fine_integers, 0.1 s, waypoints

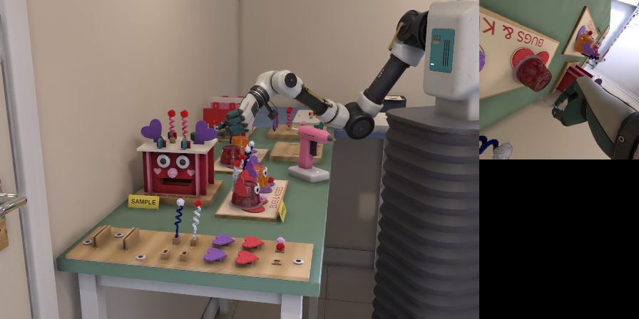R 591 -305 114, 89 -26 -37, 10 91 -40, 0, tips 15 36 124, 16 56 125, 7 45 63, -10 42 56, -22 42 51. Base. Camera 1005 1120 434, -31 -91 -27, -95 32 0
59075,-30493,11379,-1622,19705,-4768,0,1514,3633,12374,1641,5591,12516,652,4489,6317,-993,4245,5625,-2188,4189,5100,0,0,0

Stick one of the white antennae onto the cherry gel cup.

58925,-30200,10197,-2223,19550,-5135,0,1608,4126,12277,1717,5179,12435,652,4483,6407,-979,4272,5713,-2087,4189,5197,-35,-49,3
